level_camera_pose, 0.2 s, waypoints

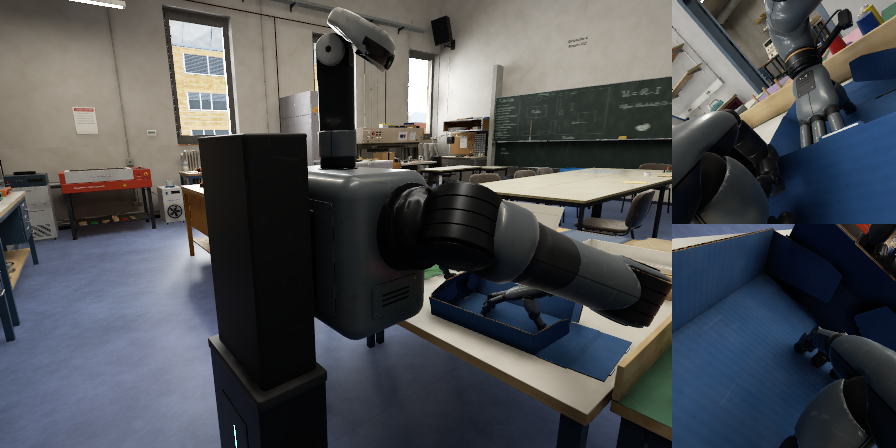R 475 493 901, -1 100 1, -66 -1 76, 96, tips 17 -37 106, 32 130 106, 6 131 107, -20 130 104. L 376 403 1033, 34 93 -14, -86 37 35, 0, tips 17 -23 108, 24 -35 72, 6 -44 75, -13 -40 67. Base. Camera 1292, -1 22 98, 100 2 0
R619623475499600501434499576096t500500500i500500500m500500500r500500500 L594601508534593486414537535000t500500500i500500500m500500500r500500500 B500500500

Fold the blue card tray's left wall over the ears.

R619626475498600500435499576096t501507506m500492505 L594601507533592480420538546001i500498499r500501500
